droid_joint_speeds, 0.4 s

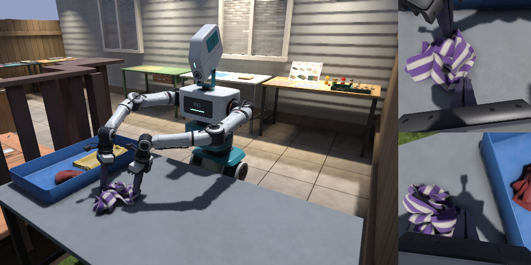R joints 98 10 -123 45 -68 63 49, 678 -158 33, 22 0 -98, -31 -95 -7, 3. L joints 84 9 -88 57 -89 73 -27, 600 -4 35, 10 -25 -96, -96 -28 -3, 2. Torso joints 306. Base. Camera 1239 898 739, -72 -59 -37, -63 78 -1

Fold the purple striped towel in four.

[0.38, 0.05, 0.17, 0.09, 0.16, 0.29, 0.40, 1.00, 0.50, -0.09, 0.00, -0.02, 0.12, 0.72, 0.37, 0.99, 0.000, 0.000, 0.000, 0.000]
